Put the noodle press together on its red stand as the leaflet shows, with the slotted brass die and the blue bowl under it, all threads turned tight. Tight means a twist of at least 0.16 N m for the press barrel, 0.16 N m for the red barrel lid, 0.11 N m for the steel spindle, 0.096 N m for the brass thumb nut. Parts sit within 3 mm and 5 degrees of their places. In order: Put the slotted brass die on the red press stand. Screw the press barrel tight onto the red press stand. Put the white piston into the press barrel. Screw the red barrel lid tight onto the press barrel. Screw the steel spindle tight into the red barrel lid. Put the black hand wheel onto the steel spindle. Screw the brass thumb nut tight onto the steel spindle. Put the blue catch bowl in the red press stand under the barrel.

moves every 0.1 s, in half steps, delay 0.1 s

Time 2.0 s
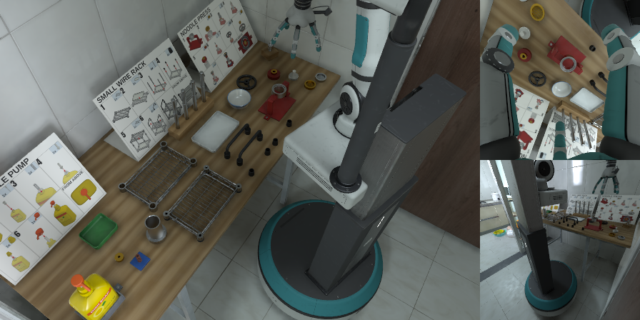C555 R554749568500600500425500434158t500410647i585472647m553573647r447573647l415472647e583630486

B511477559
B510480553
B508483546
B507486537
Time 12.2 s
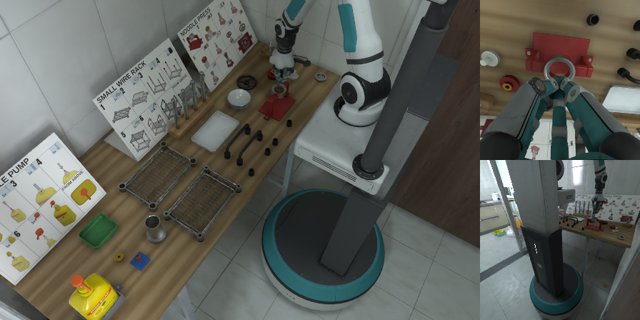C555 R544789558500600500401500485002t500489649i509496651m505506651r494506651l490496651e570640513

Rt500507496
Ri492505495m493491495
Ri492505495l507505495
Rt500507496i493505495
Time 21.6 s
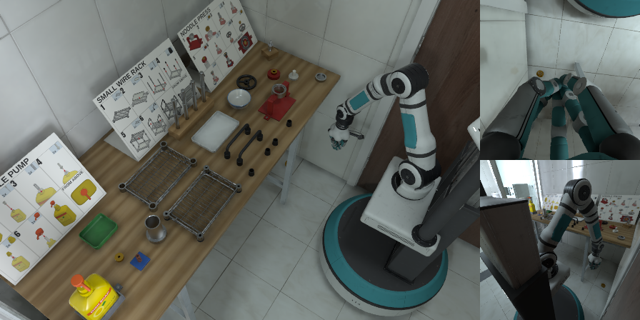C555 R619893551500600500401500483000t500491647i512495650m505504650r493504651l487495649e646742506

R501546498m496494496e497544503
R503542500r505494496e499542502
R503540500t500506497m497494496e500540500
R501536498r504494496e501540498
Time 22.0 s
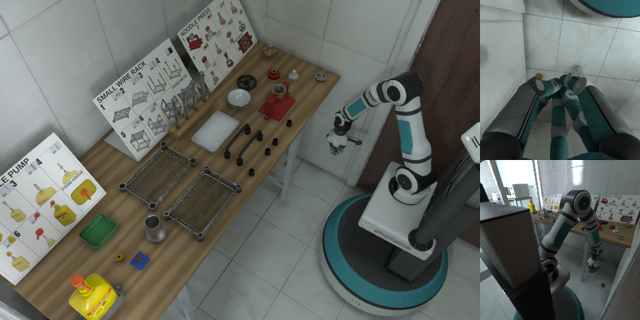C555 R619904551500600500401500483000t500491647i512495650m505503650r494504650l487494649e645752507

R500536500m497494497e501540498
R500540500m498494497e500542500
R501544498r503494497e499544502
R501540498e500542500
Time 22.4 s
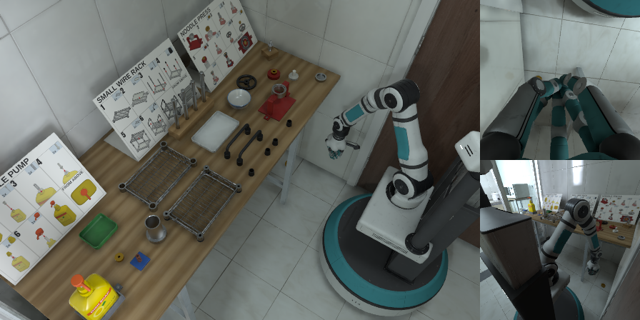C555 R619913551500600500401500483000t500491647i512495650m505503650r494504650l487494649e646761507

R500540500e500542500
R500538500e500542500
R500538500m497494497r504494496e501540498
R501540498e500542500
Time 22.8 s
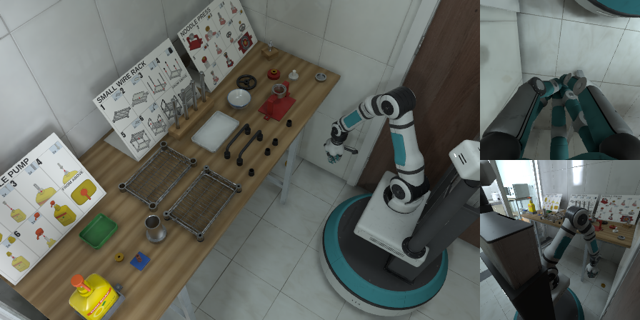C555 R619922551500600500401500483000t500491647i512495650m505503650r494504650l487494649e645770507

R501542498e500542500
R502542501e499542502
R502540501e499542502
R500538500r503494497e500540500
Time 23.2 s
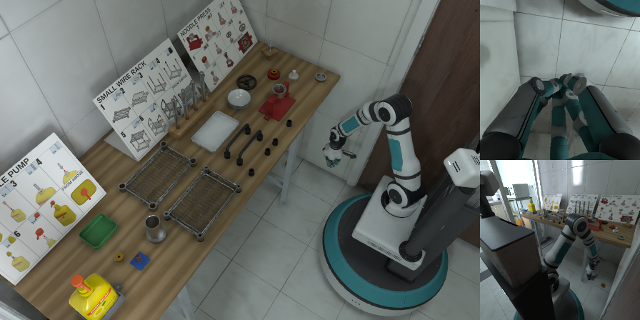C555 R619931551500600500401500483000t500491647i512495650m505504650r494504650l487494649e645779507

R501536498m498494497e501540498
R501536498e501540498
R500540500m497494496r504494496e500542500
R500542500e499544502
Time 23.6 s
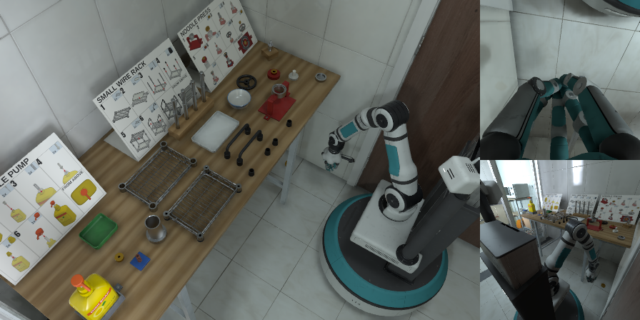C555 R619940551500600500401500483000t500491647i513495650m505504650r494504650l487494649e646788506

R500540500e500542500
R501538498e501540498
R501540498e500540500
R500540500m498494497r503494497e500540500
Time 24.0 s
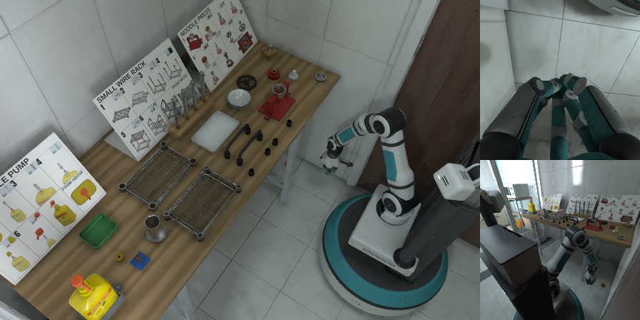C555 R619949550500600500401500483000t500491647i512495650m505503650r494504650l487494649e646797506

R500540500e499542502
R500538500e500540500
R502538501m497494496r504494496e500540500
R502538501e501540498
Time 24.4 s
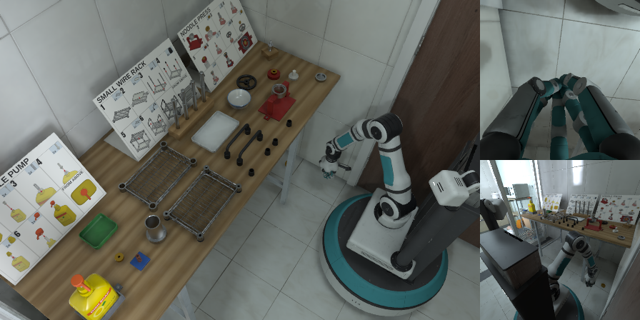C555 R619958551500600500401500483000t500491647i512495650m505504650r494504650l487494649e645806507

R501540498e500542500
R501540498e500540500
R500538500e500540500
R500534500m498494497r503494497e503538497
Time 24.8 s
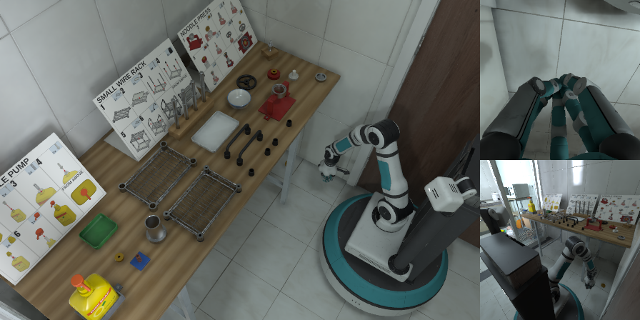C555 R619967551500600500401500483000t500491647i512495650m505503650r494504650l487494649e645815507

R500528500e503536493
R500522500e503528493
R500514500m497494497r504494497e503518497
R500506500e500508500
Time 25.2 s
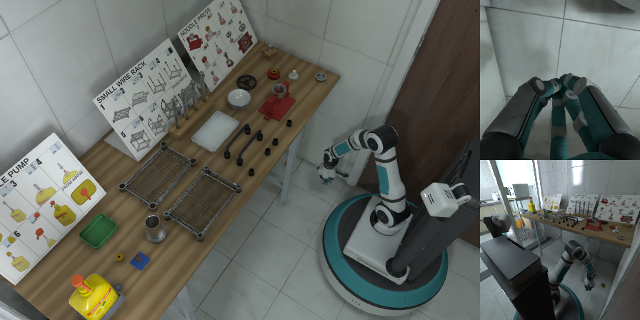C555 R619973551500600500401500483000t500491647i512495650m505504650r494504650l487494649e646822505

Rr504494496
Rm496494496r505493496
Rt500505498
hold
Rm497494496
R494504511t500502498i497505497m500497498r502497497l502505497
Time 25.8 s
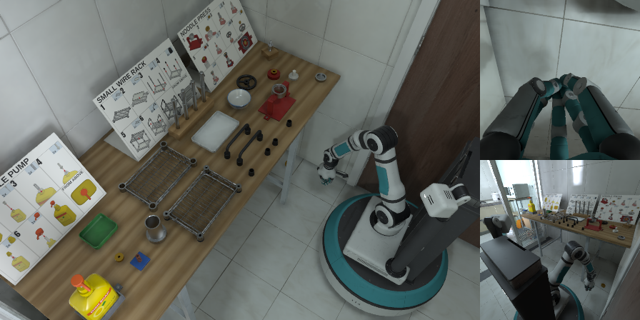C555 R619973551500600500401500483000t500491647i513495650m505504650r494504650l487495649e646823505

R480514530500498500500t500488500i512500500m509510501r492510501l488500500
R468522549500494500500t500473501i528494499m519523501r482523501l472495499
R462526557500494500500t500470500i527494496m521527498r479528496l469493498
R461526561500494500500t500479499i523493497m517523496l478493498
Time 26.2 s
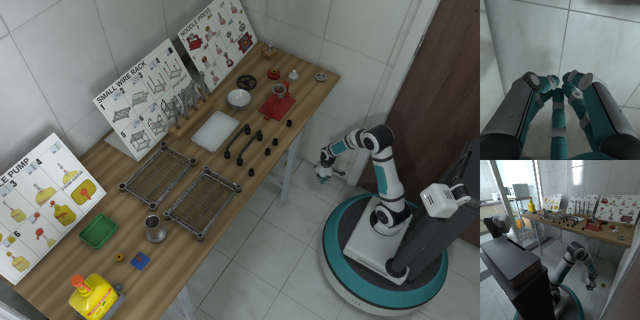C555 R615976557500600500402500481018t500479648i523494650m511510651r489510651l477494649e643827510

R460526563500494500500i511496498m508514496r492513496l490496498
R461526561502494501500i504498499l498498499
R459526560502496501500i499499500r500503500l501499500
R458526561502496501500m499501500r501501500l502500500
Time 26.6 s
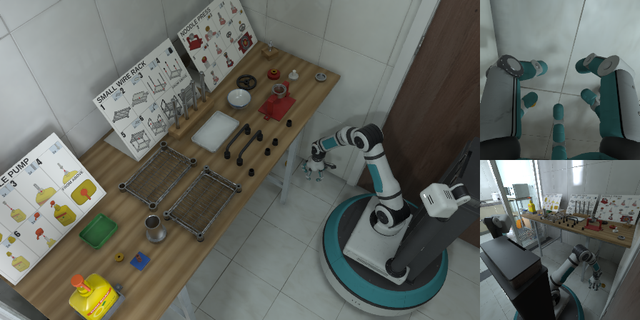C555 R606982570500600500403500477067t500459647i543488647m526532647r474532647l456488647e637837519

R460526563502494501500i498500500l503500500
R461526561502494501500r501500500
R461526561500494500500i498500500m499500500
R460526563500494500500t500501500r501500500
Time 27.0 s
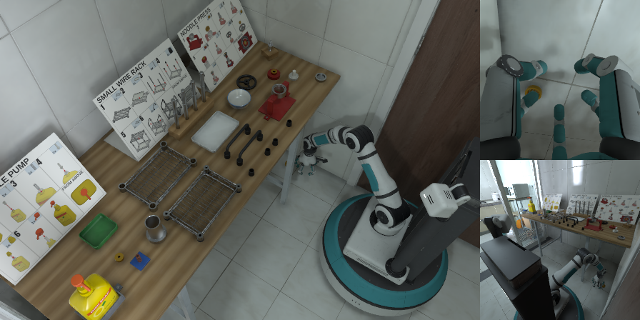C555 R597988583500600500404500473068t500458647i542488647m526533647r474533647l459487647e632849527

R460526563502494501500l501500500
R459526560502494501500
R459526560502494501500i499500500l501500500
R463524558502496501500m499500500r501500500l502500500
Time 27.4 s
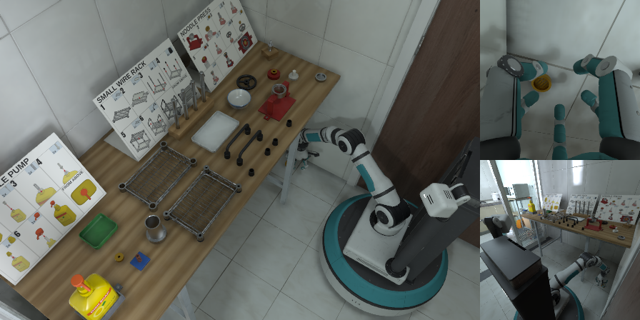C555 R588994597500600499405500469067t500459647i540487647m525534647r475533647l459487647e628863533

R467520550502496501500
R477514535l501500500
R490506515
R499498504
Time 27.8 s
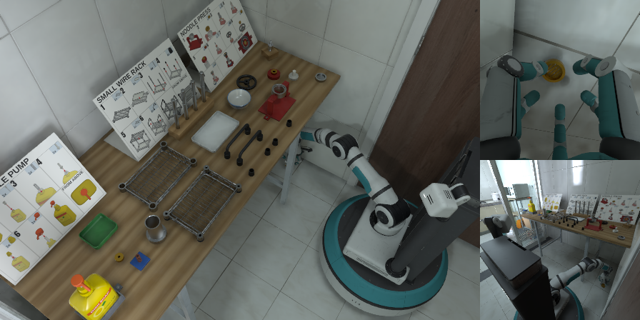C555 R581999607500600499406500466066t500459647i539488647m524534647r476533647l461487647e625878537

hold
hold
R499520504
R498542509
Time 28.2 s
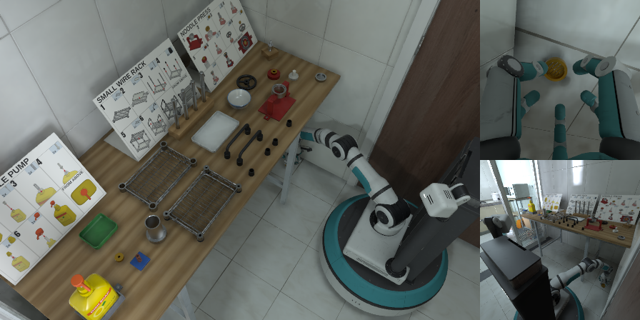C555 R581999608500600500406500466066t500459647i539488647m524534647r476533647l461487647e625878537

R498554512
R498550512
R499544507
R500534503
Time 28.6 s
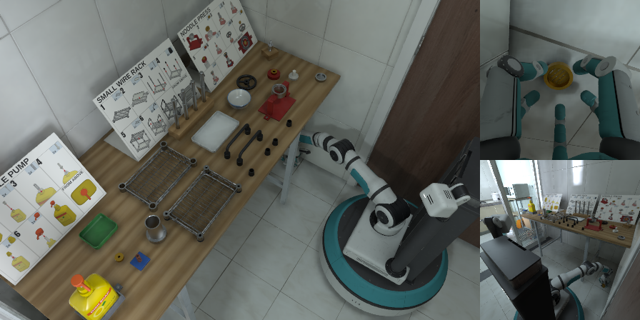C555 R580999610500600500406500466066t500459647i539488647m524534647r476533647l461487647e625890539

R499528502
R500524500
R500514500
R500504500
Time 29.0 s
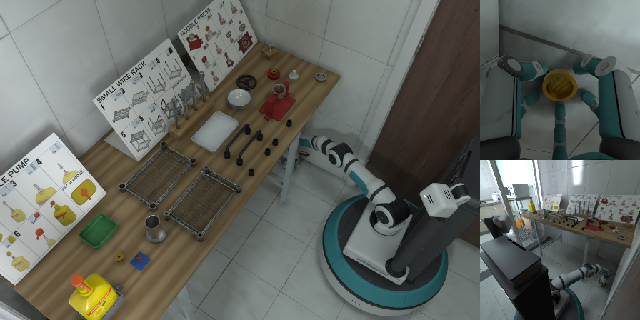C555 R580999611500600500406500466066t500459647i539488647m524534647r476533647l461487647e624897539

hold
hold
Rt500504500i497501500m498497500r502497500l503501500
Rt500505500i495501500m497496500r503496500l505501500
Rt500505500m497496500r503496500l505501500
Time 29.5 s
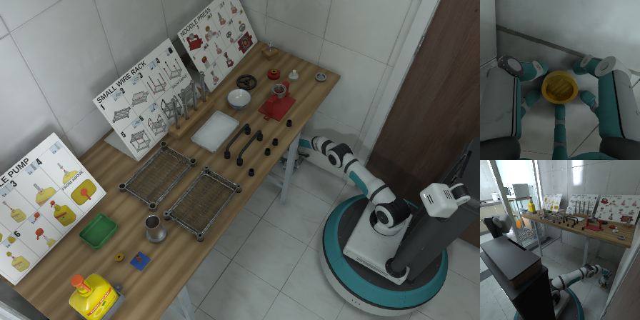C555 R580999611500600500406500466065t500460647i539488647m524533647r476533647l462488647e625897539

Rt500505500i495501500m497496500r503496500l505501500
Rt500505500i495502500m497496500r503496500l505502500
Rt500505500i495502500m497496500r503496500l505502500
Rt500501500i495502500m497496500r503495500l505502500
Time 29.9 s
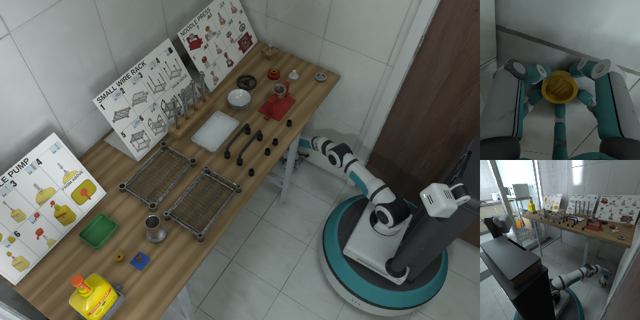C555 R580999611500600500406500466054t500467647i533489647m521529647r479529647l468489647e625897539

Ri495502500m497496500r503495500l501500500
Rt500504499i497501499m498497499r502497499l504501499
Rt500509497i491503496m495493496r506493496l509503496
Rt500513495i486505493m492488493r509488493l515506493
Ri485505493m491487493r510487493l516506493
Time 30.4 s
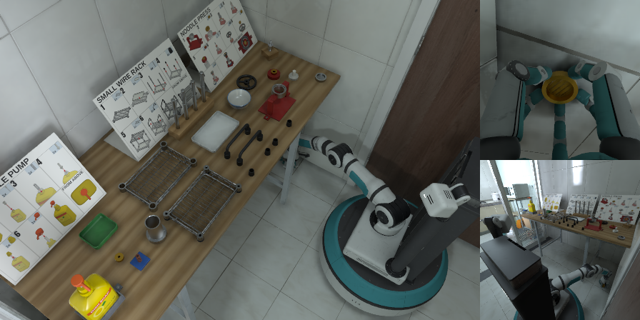C555 R580999611500600500406500466048t500469647i530490647m519526647r481526647l470490647e625897539

R498486499r509487494
R497466497m491488494
R501444493
R508436481
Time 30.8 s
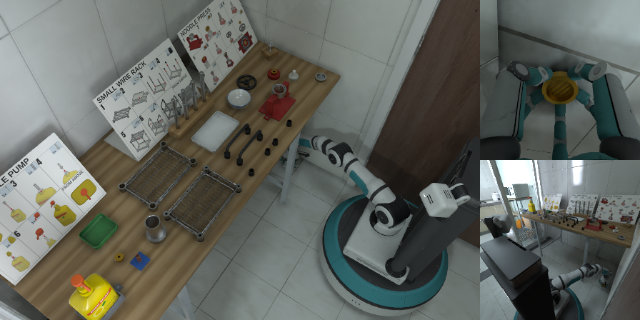C555 R580999610500600500406500466046t500469647i529490646m518525646r482526646l470490646e624894539

R521438465500502500500
R534448445500504500500
R544454433500506500500
R548456428498506499500
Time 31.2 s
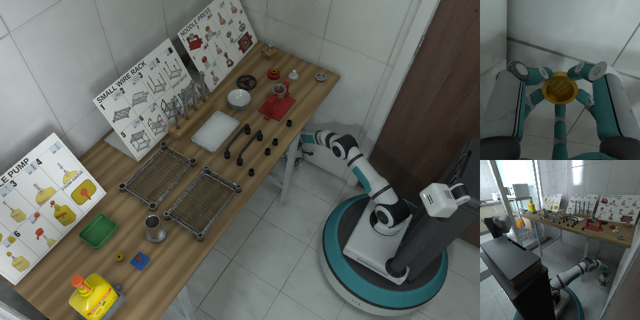C555 R584999603500600501405500468046t500469647i529491646m518525646r482526646l470490646e626874536

R550458429498506499500
R550458429498506499500
R548458428500506500500
R548458428500506500500
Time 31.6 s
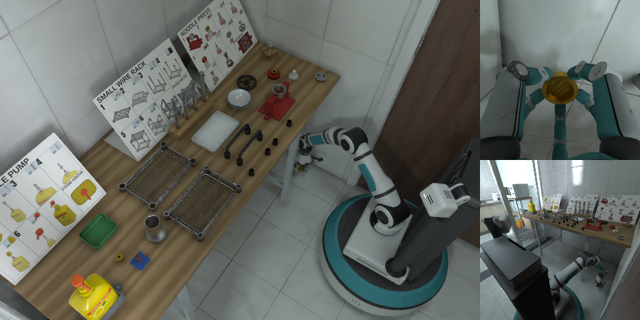C555 R595994587500600501404500472046t500469647i529491646m518525646r482526646l470490646e631854530

R548458428498506499500
R547458430497506500500
R547458430497506500500
R548460428498506499500r508487494
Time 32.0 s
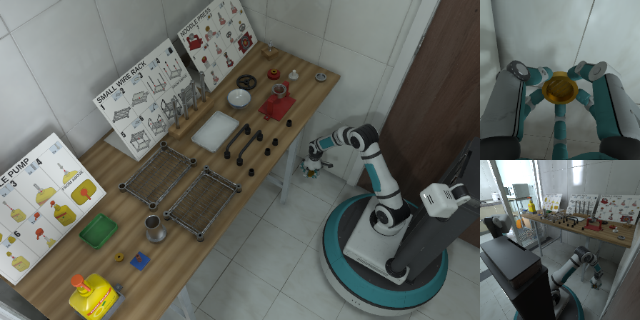C555 R606985572499600501403500477046t500469647i529491646m518525646r482526646l470490646e637839521

R548460428498506499500
R548458428500506500500
R544462436498506499500
R534470448498504499500
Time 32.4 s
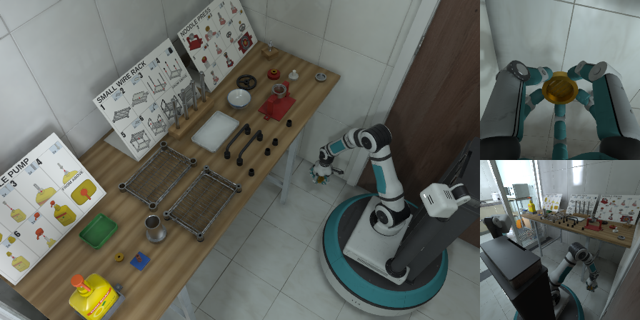C555 R616976556499600501402500481046t500469647i529491646m518525646r481526646l470490646e644827510

R522480466
R510490485
hold
hold
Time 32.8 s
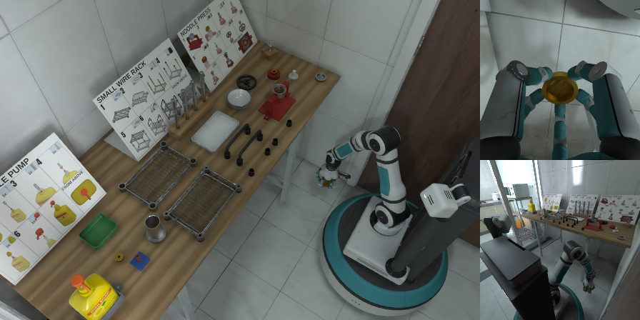C555 R622972548500600500401500483046t500469647i529491646m518525646r481526646l470490646e648822503

R502498501500502500500
hold
hold
R500496500
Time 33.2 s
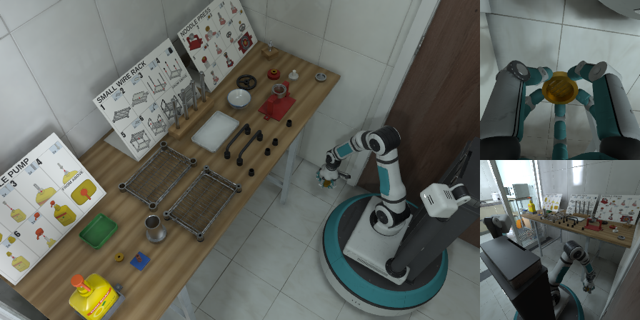C555 R622972548500600500401500484046t500469647i529491646m518525646r481526646l470490646e648822504

R500490500
R500484500e500486500
R500476500e499476502
R500470500e497470503
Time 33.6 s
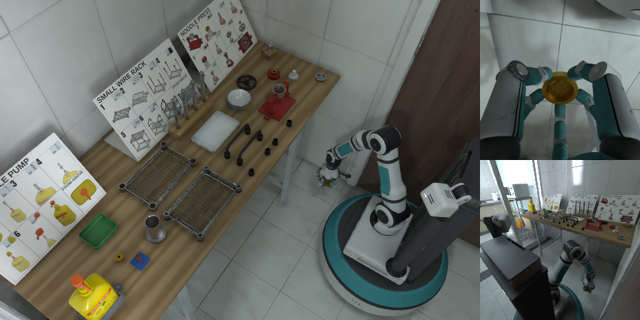C555 R622970548500600500401500484046t500469647i529491646m518525646r481526646l470490646e648821503

R501466498e500466500
R500458500e501462498
R500452500e504458495
R500448500i486504494r507486494e503454493
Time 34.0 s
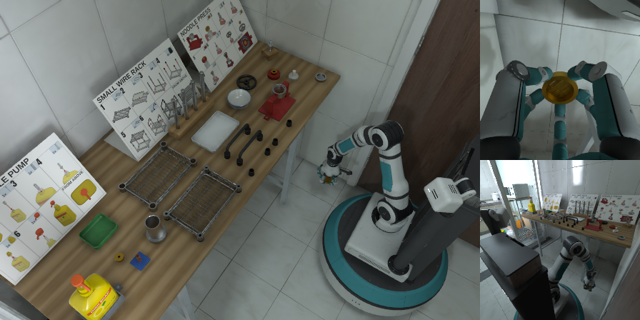C555 R622962548500600500401500484046t500469647i529491646m518525646r481526646l470490646e648813503

R501452498e503456497
R500454500e501458498
R500458500e500460500
R500458500e500460500
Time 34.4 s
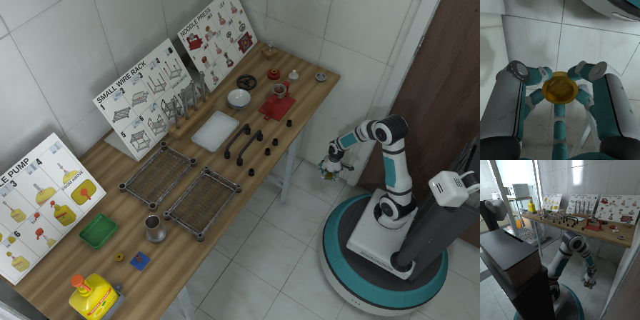C555 R622952548500600500401500484046t500469647i529491646m518525646r481525646l470490646e649804502

R501458498e500460500
R500458500e499460502
R500458500e499458502
R500456500e500458500
